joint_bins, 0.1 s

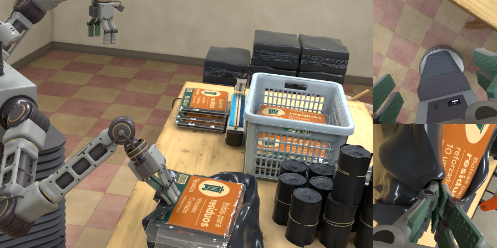R joints -47 46 92 119 58 -95 -69, 246 -788 971, 43 -51 -75, 48 -57 66, 2. L joints 138 13 -90 73 -46 111 -111, 428 -35 1224, 0 0 -100, 0 -100 0, 112. Torso joints 157. Camera -542 -1803 1713, 58 72 -38, 80 -60 8

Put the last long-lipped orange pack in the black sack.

128 128 128 128 128 128 128 11 128 128 128 128 128 128 128 255 128
